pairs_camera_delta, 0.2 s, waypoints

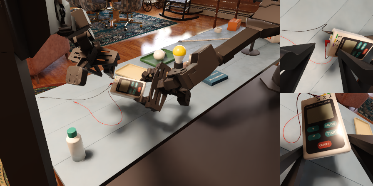R 0 -7 714, -60 14 79, 26 -90 36, 65. L -111 -58 690, 23 51 83, 93 13 -34, 40. Camera 492, -3 -84 -55

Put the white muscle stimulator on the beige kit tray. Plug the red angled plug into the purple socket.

R: position x=-1 y=+0 z=+0 rotation rx=+0.0 ry=-0.2 rz=+0.0 grip=-5 | L: position x=-8 y=-16 z=-30 rotation rx=-0.2 ry=+0.1 rz=-0.3 grip=-1
